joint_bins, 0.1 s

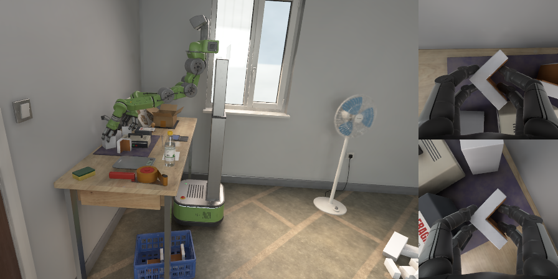R joints -31 30 11 52 39 -87 80, 579 174 75, 17 37 -91, 91 -42 0, 35, tips 18 -26 146, 18 25 146, -18 25 147, -18 -25 147. L joints 29 14 53 17 35 -75 76, 632 441 75, 41 -2 -91, -4 -100 0, 32, tips 18 24 147, 18 -24 147, -18 -24 146, -18 25 146. Torso joints 784. Base. Camera -51 2007 657, 0 -95 -33, -100 -2 6

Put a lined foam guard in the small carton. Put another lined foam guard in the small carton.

128 127 130 129 129 126 130 35 128 130 127 128 126 127 128 126 127 128 130 127 128 127 131 128 129 126 129 32 128 127 128 128 128 128 128 128 128 128 128 128 128 128 128 128
